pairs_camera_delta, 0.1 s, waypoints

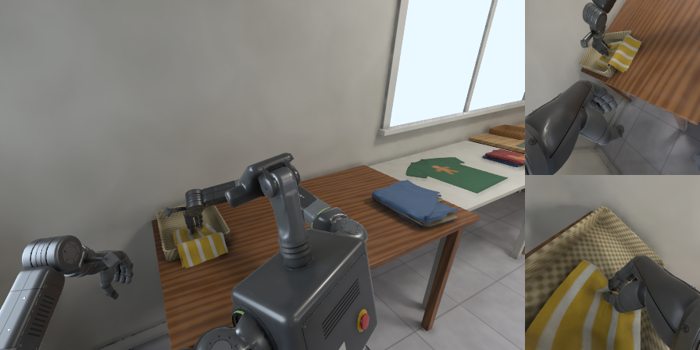R -304 237 1150, 3 90 43, -47 -36 80, 0, tips 16 36 124, 21 51 126, 4 51 126, -13 48 122, -28 49 110. L -366 287 689, 5 91 42, -11 42 -90, 34, tips 15 -22 124, 21 -71 125, 4 -71 125, -13 -72 122, -27 -74 109. Base. Camera 701, -5 -91 -41

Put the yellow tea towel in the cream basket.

R: position x=-3 y=-15 z=-3 rotation rx=+1.6 ry=-2.9 rz=-0.3 thumb thumb_x=+6 thumb_y=+44 thumb_z=-25 index index_x=-3 index_y=-25 index_z=-13 middle middle_x=+1 middle_y=-13 middle_z=-8 ring ring_x=+0 ring_y=-1 ring_z=+0 little little_x=+0 little_y=+0 little_z=+0 | L: position x=+1 y=-1 z=+0 grip=+1 thumb thumb_x=+0 thumb_y=+0 thumb_z=+0 index index_x=+0 index_y=+0 index_z=+0 middle middle_x=+0 middle_y=+0 middle_z=+0 ring ring_x=+0 ring_y=+0 ring_z=+0 little little_x=+0 little_y=+0 little_z=+0 | base forward=+0 left=+1 turn_left=+0.0
